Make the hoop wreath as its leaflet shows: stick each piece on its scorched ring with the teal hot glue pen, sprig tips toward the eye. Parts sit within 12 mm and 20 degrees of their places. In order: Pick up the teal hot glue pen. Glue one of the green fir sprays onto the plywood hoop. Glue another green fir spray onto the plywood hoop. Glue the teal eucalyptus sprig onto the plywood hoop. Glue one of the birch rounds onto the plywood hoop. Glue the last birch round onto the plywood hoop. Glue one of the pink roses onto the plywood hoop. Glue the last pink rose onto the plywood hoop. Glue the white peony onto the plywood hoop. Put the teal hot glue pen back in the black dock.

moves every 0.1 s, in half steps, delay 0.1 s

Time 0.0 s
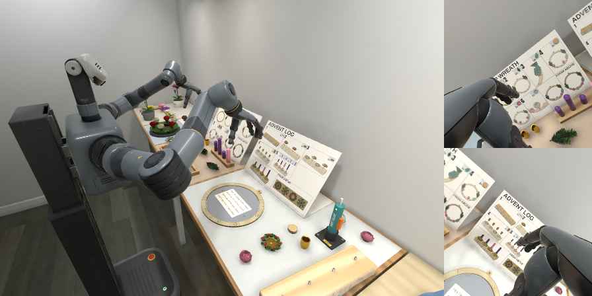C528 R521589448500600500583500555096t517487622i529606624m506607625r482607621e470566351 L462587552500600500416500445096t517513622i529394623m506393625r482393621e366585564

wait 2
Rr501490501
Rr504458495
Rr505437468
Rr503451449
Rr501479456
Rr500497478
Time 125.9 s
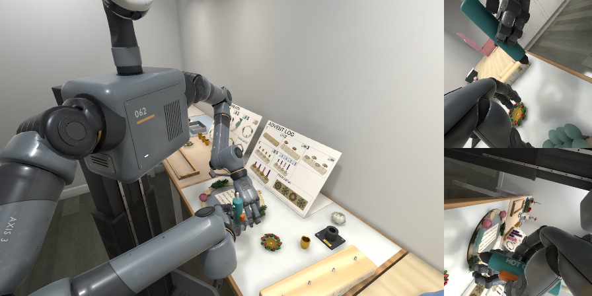C528 R511622374566541562431501573033t517519624i526569625m506568625r487541561e425578282 L526645399516599499459507591076t517500624i528407625m506407625r487460567e501567505

R450516587500488500500 L622494486494458501500
R449516589500488500500 L625494493496458502500
R447516588500486500500 L624496498496458502500
R448514586500486500500e524532528 L625498503496458502500e531524461
R451514586500486500500e525532531 L623498509496458502500e534520458
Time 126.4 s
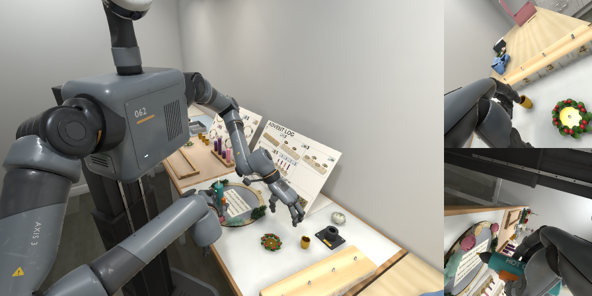C528 R497627398558541570423500564033t517519624i526569625m506568625r487541561e428586288 L559644396512599501427509568076t517500624i528407625m506407625r487460567e508576496

R452516584501488498500e520536537 L622498514497458500500e532520457
R453518580503488500500 L621500518497458500500
R459520569503490500500 L619504524497460500500
R465526557501492498500 L617506530497460500500
R475534541500494500500 L607512534499464502500
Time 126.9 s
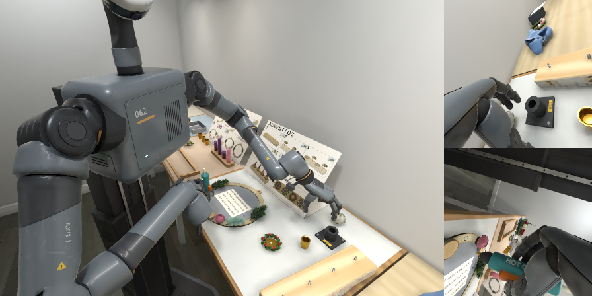C528 R484632420551539577416500555033t517519624i526569625m506568625r487541561e434596298 L592644399509600501407508536076t517500624i528407625m506407625r487460567e517581484

R485538524500496500500 L592518534500470500500
R493536510 L564526528500478500500
R496532502 L536530519501486498500
R498518499 L514520511
hold
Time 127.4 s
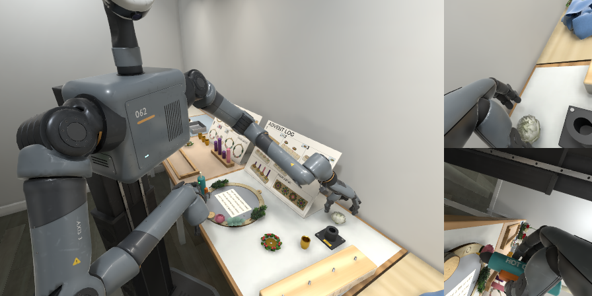C528 R481641426548539578415500552033t517519624i526569625m506568625r487541561e434600303 L613649407506600502401506511076t517500624i528407625m506407625r487460567e523584472

hold
hold
Rt501512498i500495499m500495498r500500501 L500520503e500500497
Rt502520496i500491498m500491497 L502538504e499506492
R500500500t503529493i499486497m500487495r500501499 L500542503
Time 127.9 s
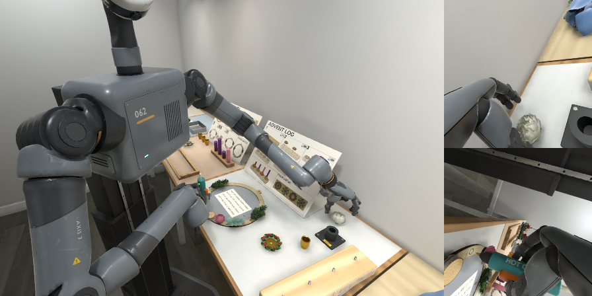C528 R480642426548539578415500552033t517519624i526569625m506568625r487541561e434599304 L614652407507600503401507511076t517500624i528407625m506407625r487460567e523585472

Rt503531492i499484496m500485494r500500497 L502534501
Rt502528492r500500497 L500520500
Rr500501497
hold
hold
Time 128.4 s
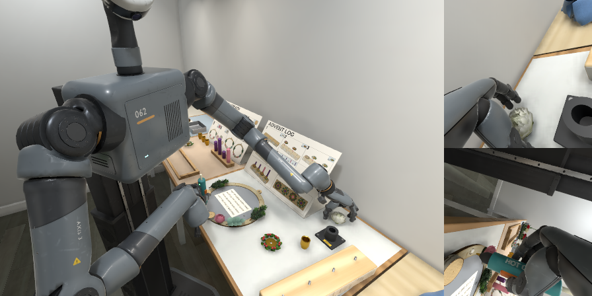C528 R481642426548539578415500552025t517525624i525567625m506565625r487542558e434600304 L614659408507600503401507511076t517500624i528407625m506407625r487460567e522587469

hold
R500498500t502520495i499490497m500490496r500500499 Lt500495500i500504500m500505500
Rt501515496i500492498m500492497
R500496500t501512497i500493498m500494497 Lt500495500i500504500m500505500
R498490499t501511498i500494499m500495498 Lt500495500i500504500m500505500
R500476497t501511498i500495499m500496498 Lt500495500i500504500m500505500
